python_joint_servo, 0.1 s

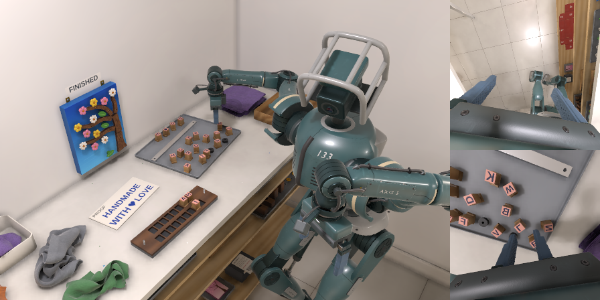R joints 98 130 -91 101 -94 96 -4, 118 -640 901, 1 1 -100, -43 -90 -1, 33. L joints -9 129 32 97 132 -101 26, 369 348 1164, 0 0 -100, 0 -100 0, 110. Torso joints 330. Base. Camera 866 832 1927, -38 -71 -59, -88 48 -1
right.servo_j([1.712, 2.276, -1.588, 1.770, -1.635, 1.674, -0.064])
right.gripper.move(0.033)
left.servo_j([-0.161, 2.256, 0.555, 1.698, 2.299, -1.756, 0.453])
left.gripper.move(0.110)
torso.move(0.330)
base.move(0.000, 0.000, 0.000)

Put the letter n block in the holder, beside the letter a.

right.servo_j([1.730, 2.293, -1.628, 1.634, -1.673, 1.637, -0.146])
left.servo_j([-0.162, 2.251, 0.552, 1.708, 2.294, -1.748, 0.456])
torso.move(0.333)
